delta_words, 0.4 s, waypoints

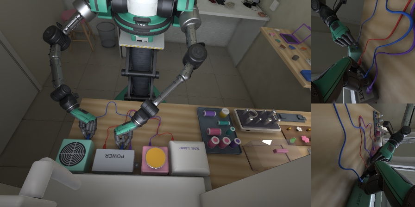R -246 692 304, 1 73 -68, 100 0 1, 0, tips 17 37 124, 16 57 125, 7 45 63, -11 43 56, -22 41 51. L -85 692 259, -5 76 -65, 100 0 -7, 0, tips 15 -38 124, 16 -59 125, 7 -45 63, -11 -43 56, -22 -42 51. Base. Camera 730, 8 80 59, 100 -9 0

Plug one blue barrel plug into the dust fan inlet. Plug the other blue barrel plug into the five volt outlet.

R left 1 near 10 tipnear 1 cw 2t504531484i506470484m500500500r500500500l500500500 L left 2 away 2 tipaway 0 open 1t504471486i506532483m500500500r500500500l500500500 B500500500
